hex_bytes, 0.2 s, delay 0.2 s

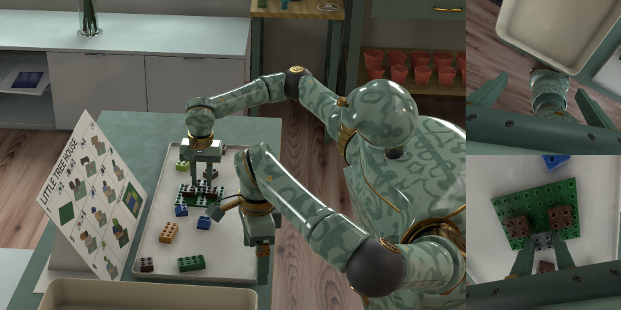R -80 1172 1797, 0 100 -1, -99 0 11, 30. L 48 943 1171, 0 100 0, -18 0 98, 110. Base. Camera 2002, 0 52 86, 100 -1 0

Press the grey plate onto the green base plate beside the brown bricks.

7FB7FC813800800800FFF800800800800800800000800800800
